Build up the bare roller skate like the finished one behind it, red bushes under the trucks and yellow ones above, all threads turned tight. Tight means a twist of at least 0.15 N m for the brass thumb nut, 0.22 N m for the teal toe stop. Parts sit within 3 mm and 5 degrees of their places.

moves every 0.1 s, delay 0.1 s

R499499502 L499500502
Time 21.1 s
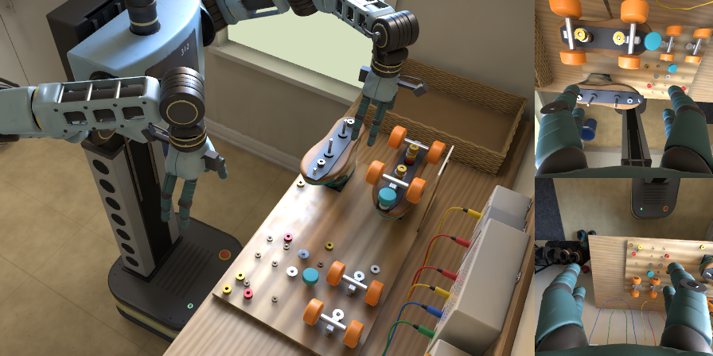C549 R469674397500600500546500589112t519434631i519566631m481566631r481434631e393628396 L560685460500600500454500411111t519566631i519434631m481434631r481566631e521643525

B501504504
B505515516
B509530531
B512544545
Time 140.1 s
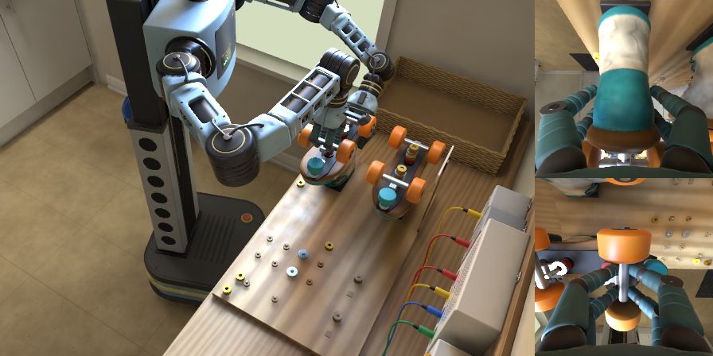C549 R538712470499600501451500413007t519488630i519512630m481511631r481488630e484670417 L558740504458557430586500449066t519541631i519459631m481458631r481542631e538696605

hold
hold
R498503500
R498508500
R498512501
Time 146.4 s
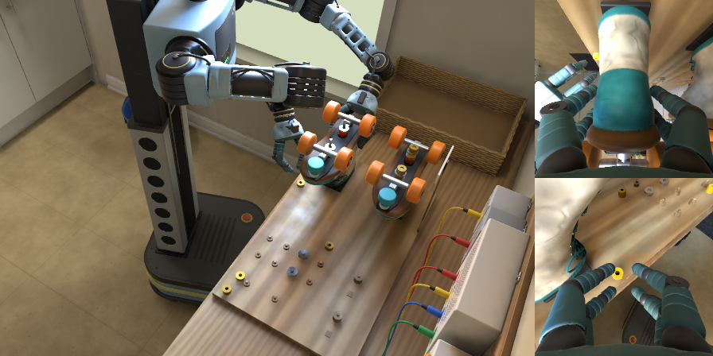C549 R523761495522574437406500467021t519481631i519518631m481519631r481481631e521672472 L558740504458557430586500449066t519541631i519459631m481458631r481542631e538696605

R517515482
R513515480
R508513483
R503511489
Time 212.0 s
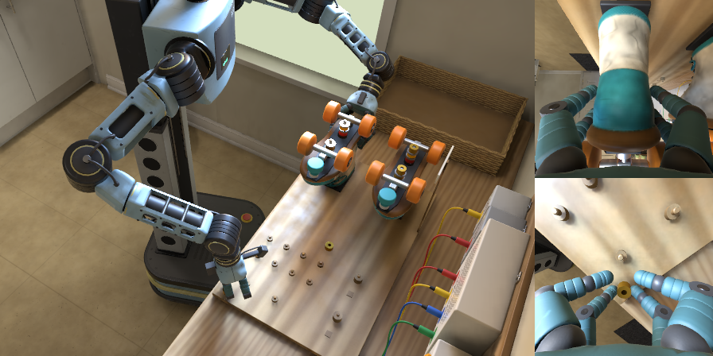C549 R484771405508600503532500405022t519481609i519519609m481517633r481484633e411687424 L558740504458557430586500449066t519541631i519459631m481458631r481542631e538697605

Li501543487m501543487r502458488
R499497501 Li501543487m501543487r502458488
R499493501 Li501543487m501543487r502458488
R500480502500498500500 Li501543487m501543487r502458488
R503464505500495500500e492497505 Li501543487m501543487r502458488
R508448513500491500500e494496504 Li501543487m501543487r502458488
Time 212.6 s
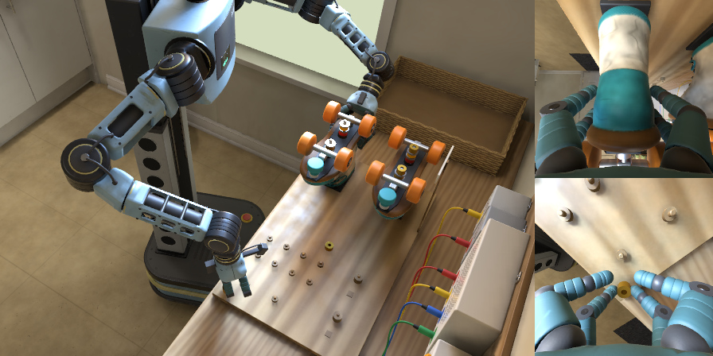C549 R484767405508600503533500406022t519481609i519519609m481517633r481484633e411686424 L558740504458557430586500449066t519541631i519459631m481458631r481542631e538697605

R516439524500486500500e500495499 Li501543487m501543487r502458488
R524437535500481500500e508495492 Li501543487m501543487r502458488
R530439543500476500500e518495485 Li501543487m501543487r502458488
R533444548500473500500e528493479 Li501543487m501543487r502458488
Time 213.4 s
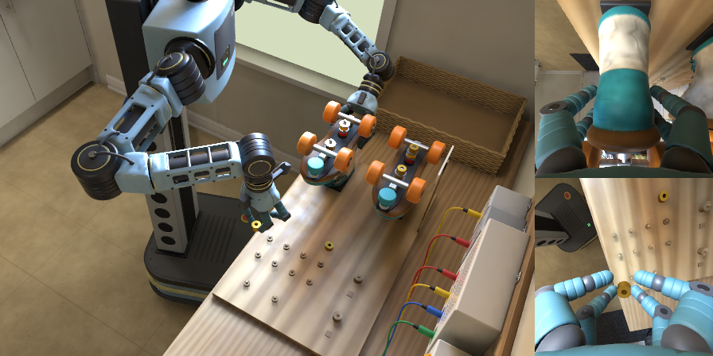C549 R500732427506600505571499430022t519481609i519519609m481517633r481484633e420682417 L558740504458557430586500449066t519541631i519459631m481458631r481542631e538697605

R538458556501467500500 Li501543487m501543487r502458488
R539461557501466500500 Li501543487m501543487r502458488
R539463558501466500500 Li501543487m501543487r502458488
R540465559501467500500 Li501543487m501543487r502458488
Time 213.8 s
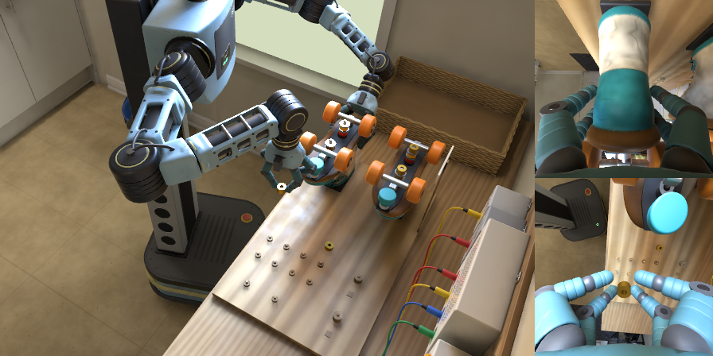C549 R514717447503600507594500466022t519481609i519519609m481517633r481484633e441673409 L558740504458557430586500449066t519541631i519459631m481458631r481542631e538697605

R540466560501467500500 Li501543487m501543487r502458488
R541468562501468500500e576461520 Li501543487m501543487r502458488
R542471563501469499500 Li501543487m501543487r502458488
R543475564501471499500 Li501543487m501543487r502458488
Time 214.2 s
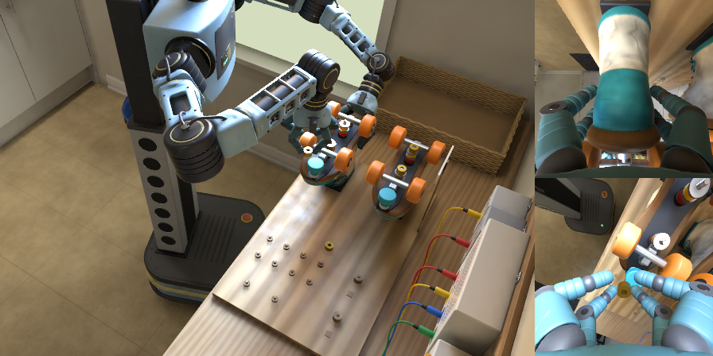C549 R528706467499600508600501503022t519481609i519519609m481517633r481484633e468661411 L558740504458557430586500449066t519541631i519459631m481458631r481542631e538697605

R544480566501472499500 Li501543487m501543487r502458488
R543490566501474499500 Li501543487m501543487r502458488
R542504563501477499500e558492550 Li501543487m501543487r502458488
R533516551501482499500e544499542 Li501543487m501543487r502458488
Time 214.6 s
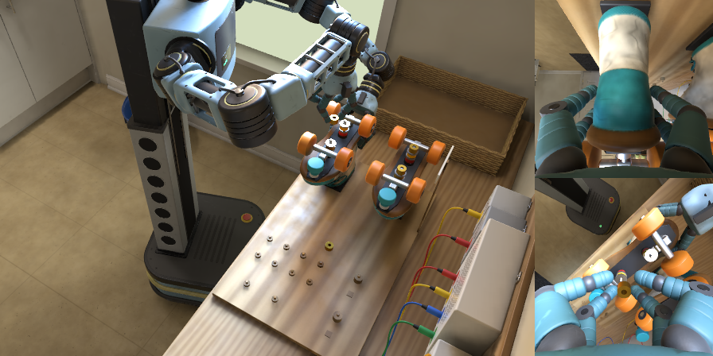C549 R543700488497600508594501534022t519481609i519519609m481517633r481484633e491652425 L558740504458557430586500449066t519541631i519459631m481458631r481542631e538697605

R521525534501488499500 Li501543487m501543487r502458488
R510524517500493499500 Li501543487m501543487r502458488
R503519506 Li501543487m501543487r502458488
R500511501 Li501543487m501543487r502458488
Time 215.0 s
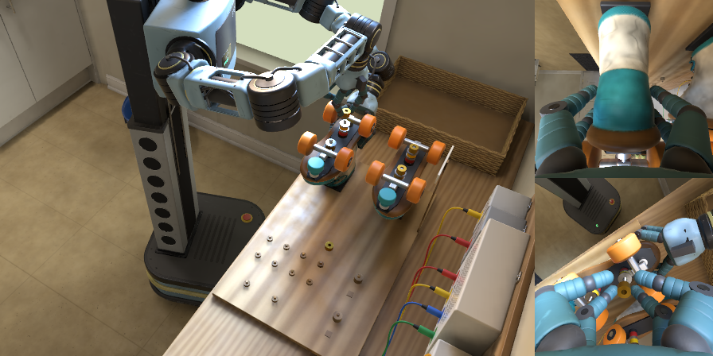C549 R550707499495600507588501547022t519481609i519519609m481517633r481484633e503652436 L558740504458557430586500449066t519541631i519459631m481458631r481542631e538697605

Li501543487m501543487r502458488
R499501500501500499500 Li501543487m501543487r502458488
Li501543487m501543487r502458488
Li501543487m501543487r502458488
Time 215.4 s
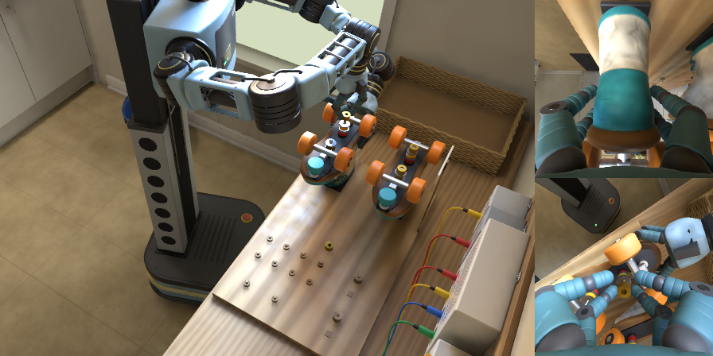C549 R550710499496600508588500548022t519481609i519519609m481517633r481484633e504653436 L558740504458557430586500449066t519541631i519459631m481458631r481542631e538697605

Li501543487m501543487r502458488
Li501543487m501543487r502458488
Li501543487m501543487r502458488
Li501543487m501543487r502458488
Li501543487m501543487r502458488
Li501543487m501543487r502458488
Li501543487m501543487r502458488
Li501543487m501543487r502458488
Li501543487m501543487r502458488
Li501543487m501543487r502458488
Li501543487m501543487r502458488
Li501543487m501543487r502458488
R498500500 Li501543487m501543487r502458488
Li501543487m501543487r502458488
Li501543487m501543487r502458488
Li501543487m501543487r502458488
Li501543487m501543487r502458488
Li501543487m501543487r502458488
Li501543487m501543487r502458488
R499500499 Li501543487m501543487r502458488
Li501543487m501543487r502458488
R499501499 Li501543487m501543487r502458488
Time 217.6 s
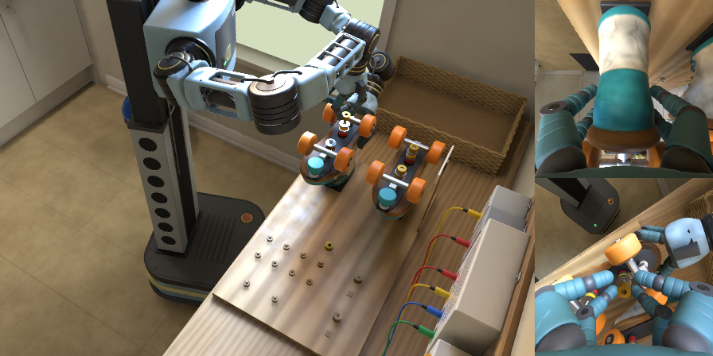C549 R550710499496600508588500548022t519481609i519519609m481517633r481484633e503654435 L558740504458557430586500449066t519541631i519459631m481458631r481542631e538697605

R499502500 Li501543487m501543487r502458488
R499504500 Li501543487m501543487r502458488
R499505500 Li501543487m501543487r502458488
R499504500 Li501543487m501543487r502458488
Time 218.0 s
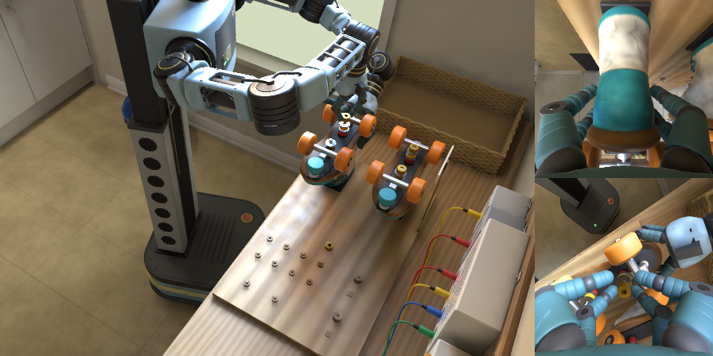C549 R550711498496600508588500548022t519481609i519519609m481517633r481484633e503654435 L558740504458557430586500449066t519541631i519459631m481458631r481542631e538697605

R499503500 Li501543487m501543487r502458488
R499502500 Li501543487m501543487r502458488
Li501543487m501543487r502458488
Li501543487m501543487r502458488
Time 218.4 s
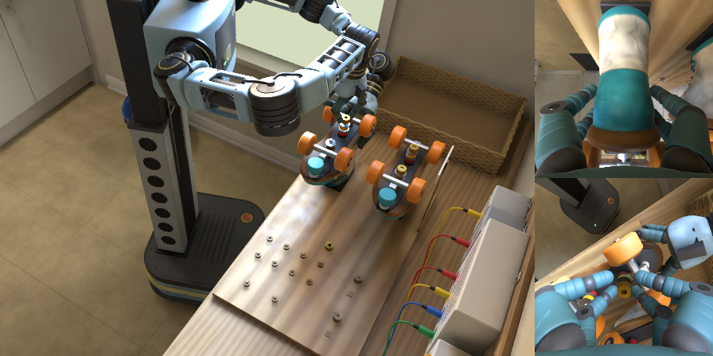C549 R550712498496600508588500548022t519481609i519519609m481517633r481484633e503655435 L558740504458557430586500449066t519541631i519459631m481458631r481542631e538697605

Li501543487m501543487r502458488
Li501543487m501543487r502458488
Li501543487m501543487r502458488
R499500500 Li501543487m501543487r502458488
R499501500 Li501543487m501543487r502458488
R500502501499513500500 Li501543487m501543487r502458488
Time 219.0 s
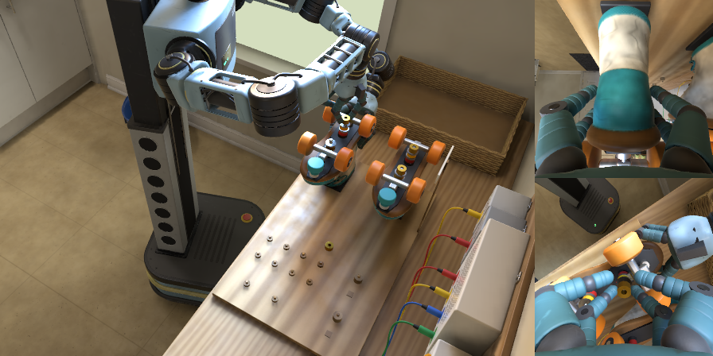C549 R550712498496600508588500548022t519481609i519519609m481517633r481484633e503655435 L558740504458557430586500449066t519541631i519459631m481458631r481542631e538697605

R504502502499535500500 Li501543487m501543487r502458488
R507501502500557500500e500493503 Li501543487m501543487r502458488
R509500501500569500500e499490503 Li501543487m501543487r502458488
R509500499500573500500e498487504 Li501543487m501543487r502457488
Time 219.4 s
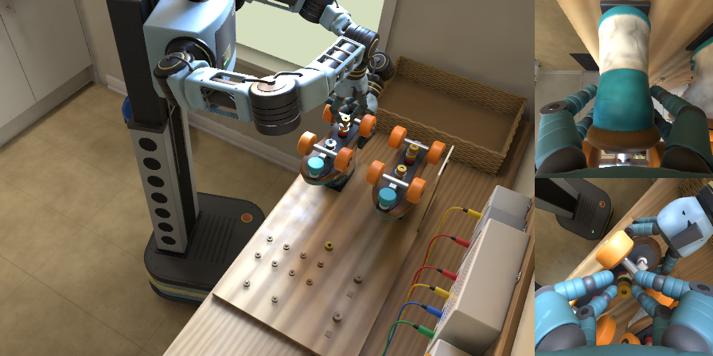C549 R552713499499600508598500518022t519481609i519519609m481516633r481484633e503654435 L558740504458557430586500449066t519541631i519459631m481458631r481542631e538697605

R509500497500573499500 Li501543487m501543487r502457488
R508500495500573499500 Li501543487m501543487r502458488
R507500493500573499500 Li501543487m501543487r502458488
R505500491500574500500e499488506 Li501543487m501543487r502458488
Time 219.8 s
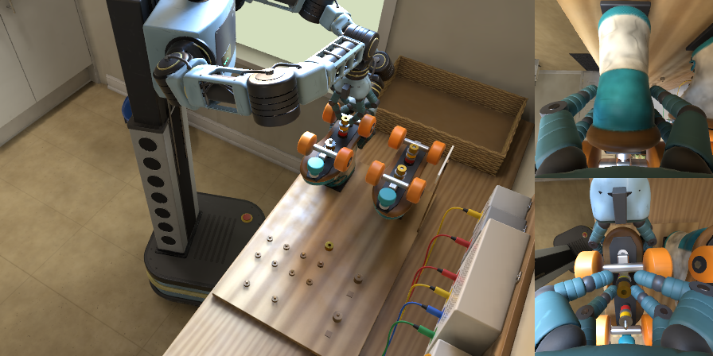C549 R555713498505600506578500438022t519481609i519519609m481517633r481484633e503650437 L558740504458557430586500449066t519541631i519459631m481458631r481542631e538697605

R503500490500574500500e498487506 Li501543487m501543487r502458488
R501500490500574500500e498486507 Li501543487m501543487r502458488
R499500490500573499500 Li501543487m501543487r502458488
R496500490499573499500 Li501543487m501543487r502458488
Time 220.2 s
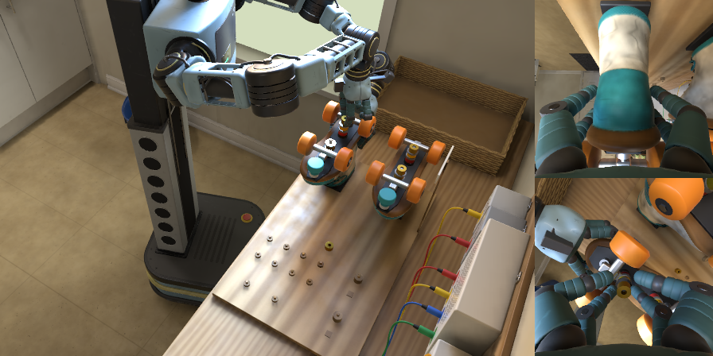C549 R557713495508600500504500400022t519481609i519519609m481517633r481484633e502646438 L558740504458557430586500449066t519541631i519459631m481458631r481542631e538697605

R494500491499573500500 Li501543487m501543487r502458488
R492500492500574500500e499488508 Li501543487m501543487r502458488
R491500494500574500500e498487509 Li501543487m501543487r502458488
R489500496500574500500e498487509 Li501543487m501543487r502458488
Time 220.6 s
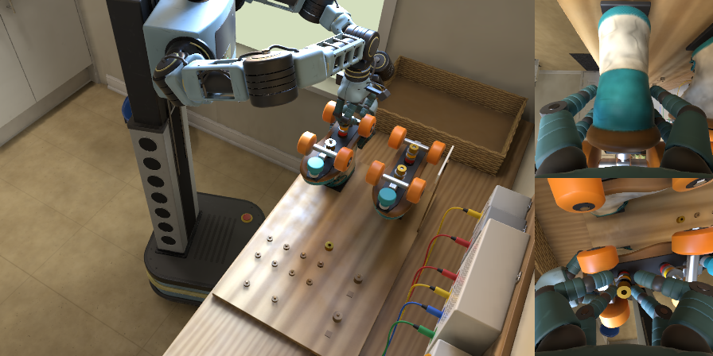C549 R556713491505600494427500432022t519481609i519519609m481517633r481484633e501642440 L558740504458557430586500449066t519541631i519459631m481458631r481542631e538697605

R489500498499573500500e498488509 Li501543487m501543487r502458488
R489500500499573500500e499489509 Li501543487m501543487r502458488
R489500502499573500500e499489510 Li501543487m501543487r502458488
R489500504500574500500e498489510 Li501543487m501543487r502458488
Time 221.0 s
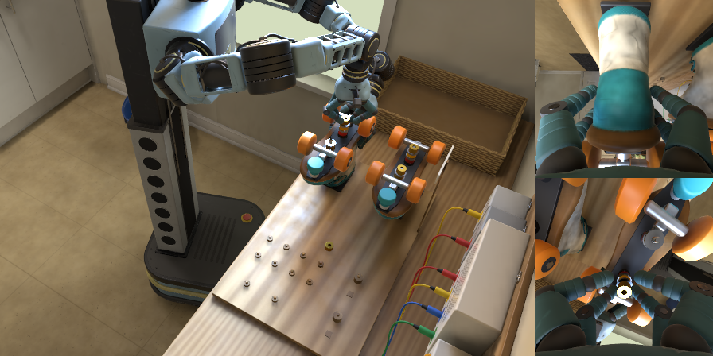C549 R552713490499600492401500511022t519481609i519519609m481517633r481484633e500637443 L558740504458557430586500449066t519541631i519459631m481458631r481542631e538697605

R490500506500574500500 Li501543487m501543487r502458488
R492500508500574500500e500496505 Li501543487m501543487r502458488
R494500509500573501500e501497504 Li501543487m501543487r502458488
R496500510501573501500 Li501543487m501543487r502458488
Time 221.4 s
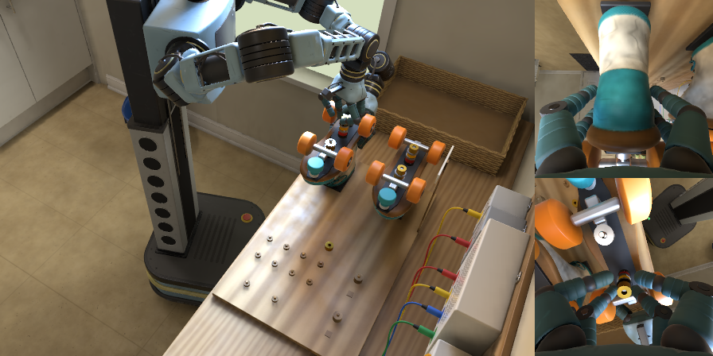C549 R549713492493600495444500583022t519481609i519519609m481517633r481484633e499633446 L558740504458557430586500449066t519541631i519459631m481458631r481542631e538697605

R498500511500573500500 Li501543487m501543487r502458488
R499500509500561500500 Li501543487m501543487r502458488
R500500506500538500500 Li501543487m501543487r502458488
Li501543487m501543487r502458488
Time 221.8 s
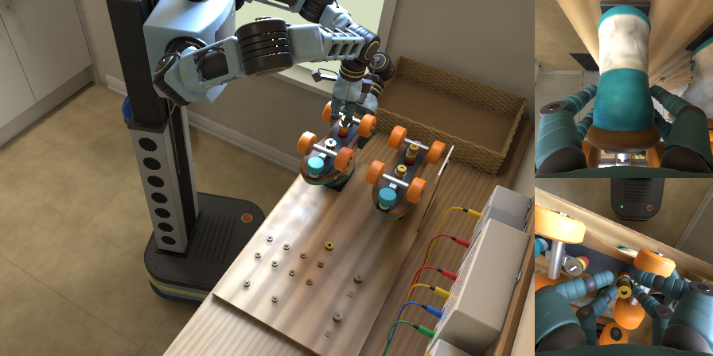C549 R548713495492600502523500597022t519481609i519519609m481517633r481484633e498630448 L558740504458557430586500449066t519541631i519459631m481458631r481542631e538697605

Li501543487m501543487r502458488
Li501543487m501543487r502458488
Li501543487m501543487r502458488
R499500500500500500500m500505500r500495500 Li501543487m501543487r502458488
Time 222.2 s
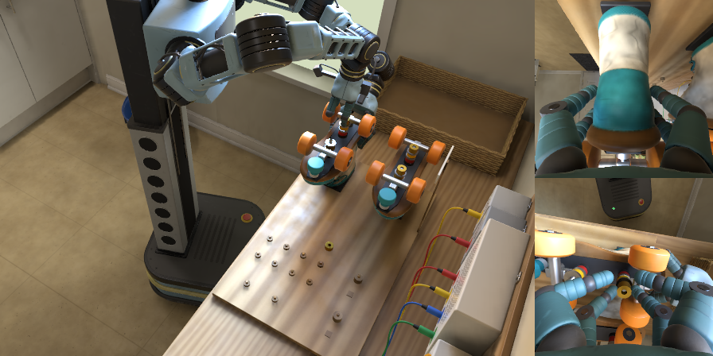C549 R548713496492600503537500593022t519481609i519519609m481517633r481484633e498630448 L558740504458557430586500449066t519541631i519459631m481458631r481542631e538697605

Li501543487m501543487r502458488
Li501543487m501543487r502458488
Rm500504499r500496499 Li501543487m501543487r502458488
Rr500497499 Li501543487m501543487r502458488
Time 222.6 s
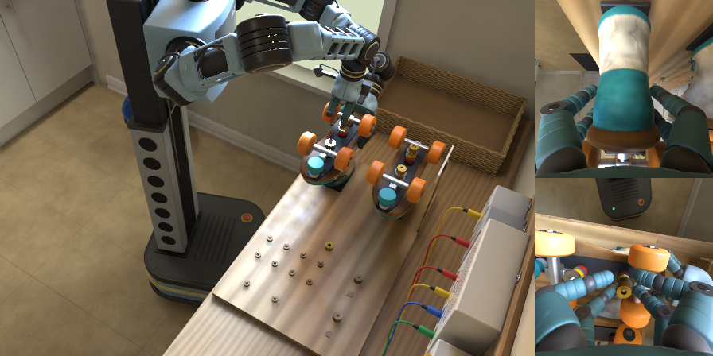C549 R548713496492600503537500593022t519481609i519519609m481521633r481479633e498630448 L558740504458557430586500449066t519541631i519459631m481458631r481542631e538697605

Li501543487m501543487r502458488
Rm500500499r500499499 Li501543487m501543487r502458488
Rr500500499 Li501543487m501543487r502458488
Li501543487m501543487r502458488
Rm500500499r500500499 Li501543487m501543487r502458488
Li501543487m501543487r502458488
Li501543487m501543487r502458488
Li501543487m501543487r502458488
Li501543487m501543487r502458488
Li501543487m501543487r502458488
R498500498500487500500 Li501543487m501543487r502458488
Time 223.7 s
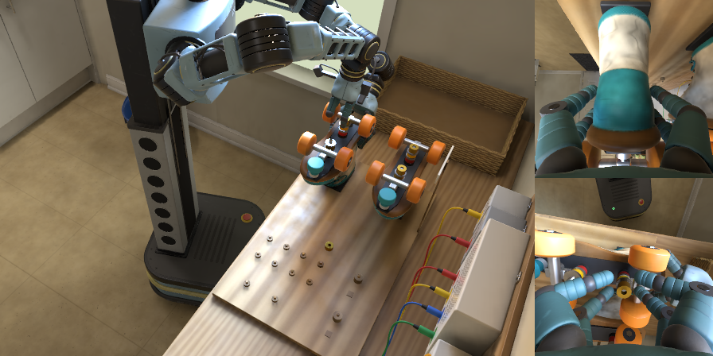C549 R548713496492600503537500593022t519481609i519519609m481522631r481477631e498630448 L558740504458557430586500449066t519541631i519459631m481458631r481542631e538697605

R498500495500464500500 Li501543487m501543487r502458488
R498500492500443500500 Li501543487m501543487r502458488
R500500490500431500500 Li501543487m501543487r502458488
R502499490500428500500 Li501543487m501543487r502458488
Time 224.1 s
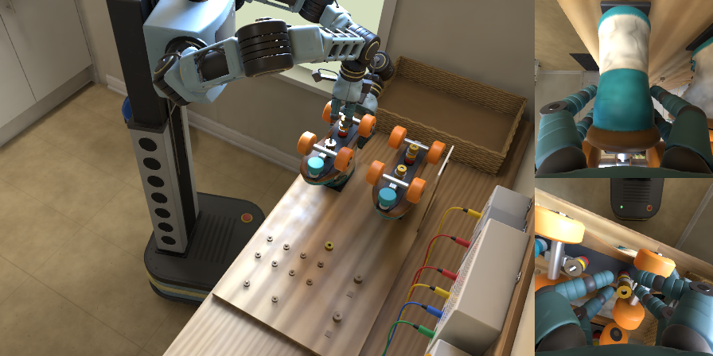C549 R548713495492600502515500599022t519481609i519519609m481522631r481477631e499632447 L558740504458557430586500449066t519541631i519459631m481458631r481542631e538697605

R504499490500426500500 Li501543487m501543487r502458488
R505500492500426500500e504512493 Li501543487m501543487r502458488
R507500494500426500500e504511495 Li501543487m501543487r502458488
R508500496500426499500e503510495 Li501543487m501543487r502458488
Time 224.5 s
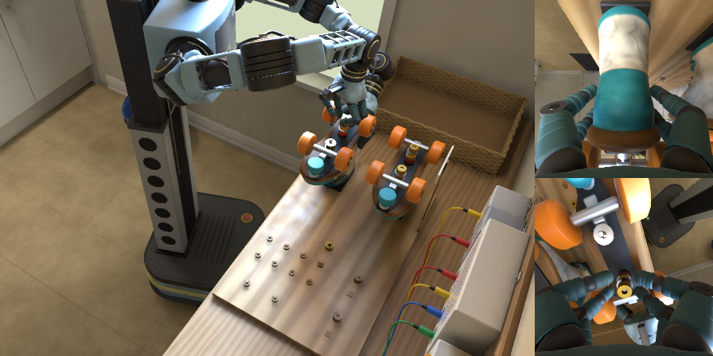C549 R550713491493600494428499569022t519481609i519519609m481522631r481477631e500637443 L558740504458557430586500449066t519541631i519459631m481458631r481542631e538697605

R509499498500427499500 Li501543487m501543487r502458488
R509499500500426499500 Li501543487m501543487r502458488
R509499502500427500500 Li501543487m501543487r502458488
R509500504500426500500 Li501543487m501543487r502458488
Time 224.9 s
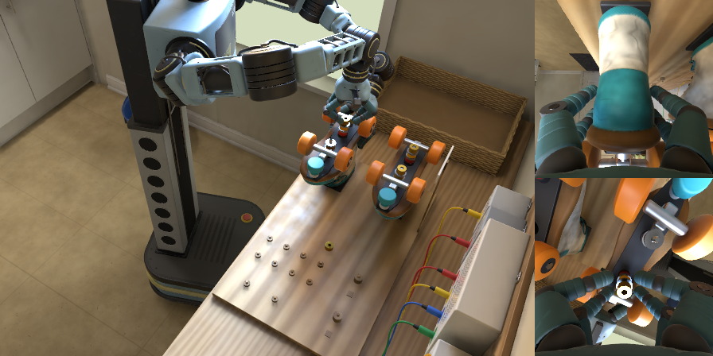C549 R553713490500600492400499491022t519481609i519519609m481522631r481477631e501641441 L558740504458557430586500449066t519541631i519459631m481458631r481542631e538697605

R508500507500426500500e504511496 Li501543487m501543487r502458488
R506500508500426499500e503510496 Li501543487m501543487r502458488
R504499510500427499500e502510496 Li501543487m501543487r502458488
R502500510500427499500e502512495 Li501543487m501543487r502458488
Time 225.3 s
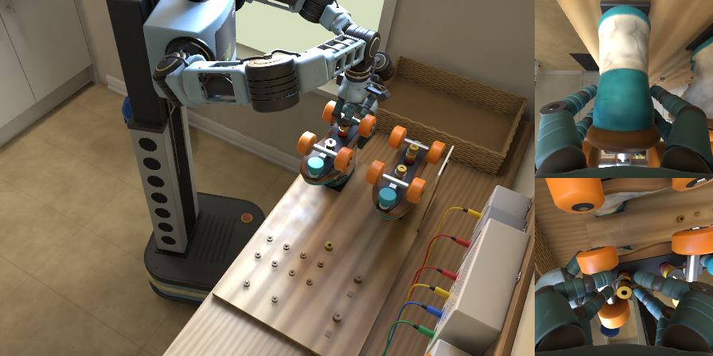C549 R556713491505600494434499425022t519481609i519519609m481522631r481477631e502645439 L558740504458557430586500449066t519541631i519459631m481458631r481542631e538697605

R500499511500426500500e503514495 Li501543487m501543487r502458488
R497500511500426500500e503513495 Li501543487m501543487r502458488
R495500510500426500500e503513496 Li501543487m501543487r502458488
R493500509501426500500e502512496 Li501543487m501543487r502458488
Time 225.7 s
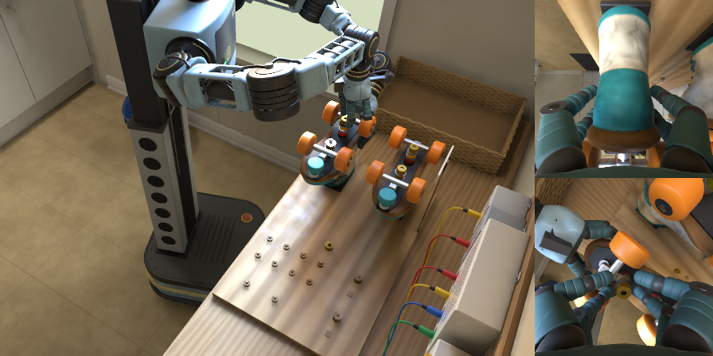C549 R557713495508600500514499401022t519481609i519519609m481522631r481477631e503649437 L558740504458557430586500449066t519541631i519459631m481458631r481542631e538697605

R491499508501426500500 Li501543487m501543487r502458488
R490499506501426500500 Li501543487m501543487r502458488
R489499504500427500500 Li501543487m501543487r502458488
R488500501500427500500e503510499 Li501543487m501543487r502458488
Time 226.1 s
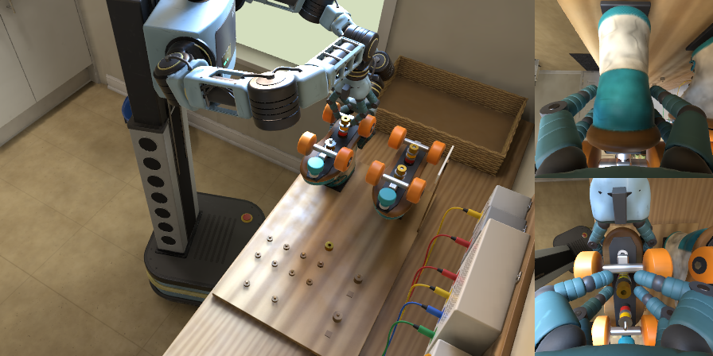C549 R554713498504600507590500456022t519481609i519519609m481522631r481477631e503653436 L558740504458557430586500449066t519541631i519459631m481458631r481542631e538697605

R488500499500426500500e502508499 Li501543487m501543487r502458488
R490500498500439500500 Li501543487m501543487r502458488
R493500499500462500500 Li501543487m501543487r502458488
Li501543487m501543487r502458488
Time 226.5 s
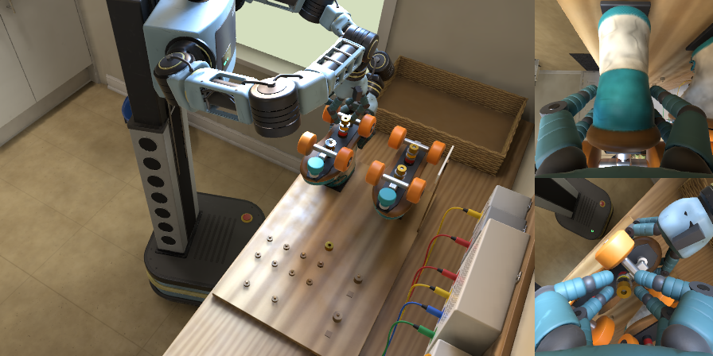C549 R551713498497600508593499537022t519481609i519519609m481522631r481477631e504656435 L558740504458557430586500449066t519541631i519459631m481458631r481542631e538697605

Li501543487m501543487r502458488
Li501543487m501543487r502458488
R499499500500500500500 Li501543487m501543487r502458488
Li501543487m501543487r502458488
Li501543487m501543487r502458488
Rm500496500r500505500 Li501543487m501543487r502458488
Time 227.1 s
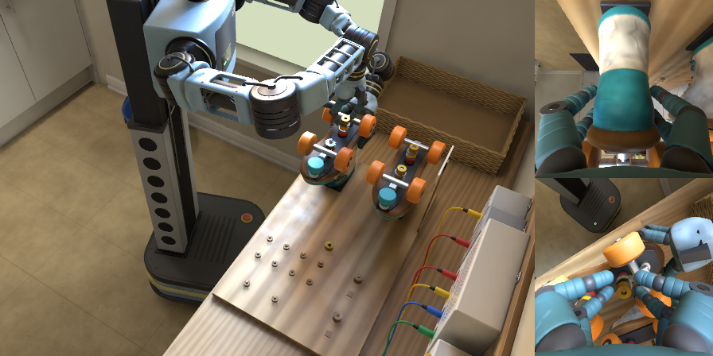C549 R550713498496600508587499550022t519481609i519519609m481522631r481477631e504656435 L558740504458557430586500449066t519541631i519459631m481458631r481542631e538697605

Rm500496501r500504501 Li501543487m501543487r502458488
Li501543487m501543487r502458488
Rm500496501r500504501 Li501543487m501543487r502458488
Rm500496501r500504501 Li501543487m501543487r502458488
Rm500495500r500505500 Li501543487m501543487r502458488
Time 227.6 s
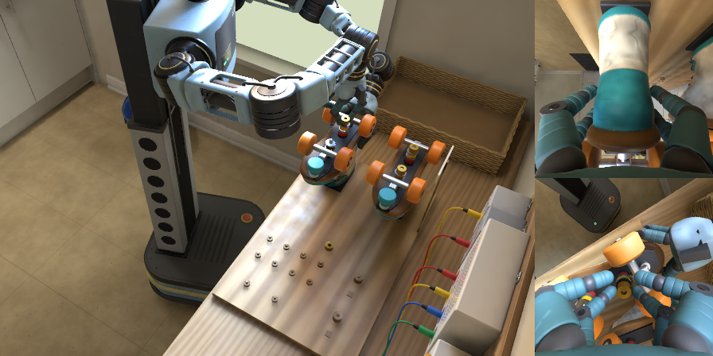C549 R550713498496600508587499550022t519481609i519519609m481518632r481482632e504656435 L558740504458557430586500449066t519541631i519459631m481458631r481542631e538697605

Rm500495500r500505500 Li501543487m501543487r502458488
Rm500494499r500506499 Li501543487m501543487r502458488
Rr500506499 Li501543487m501543487r502458488
Li501543487m501543487r502458488
Li501543487m501543487r502458488
Li501543487m501543487r502458488
Li501543487m501543487r502458488
Li501543487m501543487r502458488
Li501543487m501543487r502458488
R501500501500513500500 Li501543487m501543487r502458488
R504500502500536500500 Li501543487m501543487r502458488
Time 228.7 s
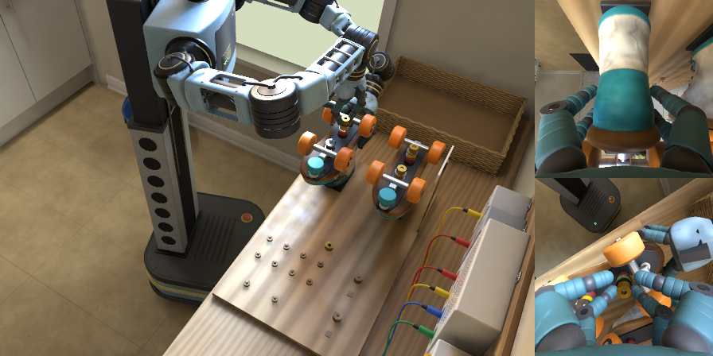C549 R550713498496600507587499550022t519481609i519519609m481516633r481484633e504656435 L558740504458557430586500449066t519541631i519459631m481458631r481542631e538697605

R508500502500557500500 Li501543487m501543487r502458488
R509500501500569500500e499490503 Li501543487m501543487r502458488
R510500499500572500500 Li501543487m501543487r502458488
R509500497500574500500 Li501543487m501543487r502458488
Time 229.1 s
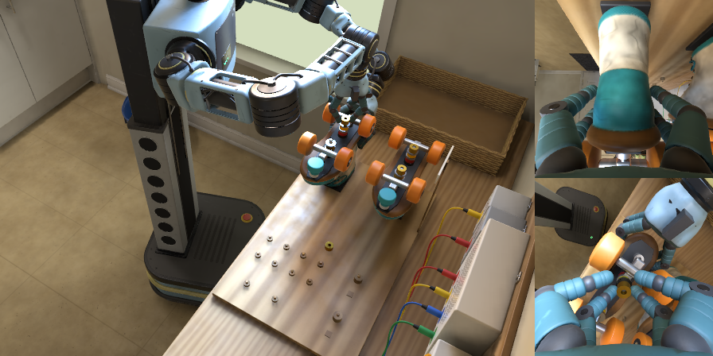C549 R553713499500600508600500500022t519481609i519519609m481516633r481483633e504655435 L558740504458557430586500449066t519541631i519459631m481458631r481542631e538697605

R508500495500574499500 Li501543487m501543487r502458488
R507500493500574499500 Li501543487m501543487r502458488
R505500491500573499500e498488504 Li501543487m501543487r502458488
R503500490500573500500e498487505 Li501543487m501543487r502458488
